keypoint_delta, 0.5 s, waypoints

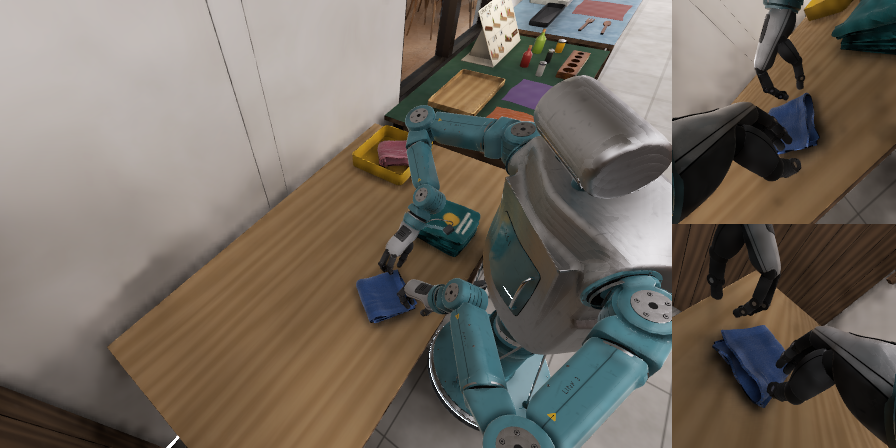R 114 846 570, -11 99 -13, -78 -17 -60, 25, tips 16 27 124, 21 67 125, 4 67 125. L 156 838 433, 0 100 0, 70 0 -71, 25, tips 15 -27 124, 21 -67 126, 4 -67 125. Base. Camera 1719, -5 75 66, 100 7 0

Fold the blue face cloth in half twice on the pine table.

R529517509465495466483484471t500506499i500496500m500497500 L500500500497500503503500497t500500500i500500500m500500500
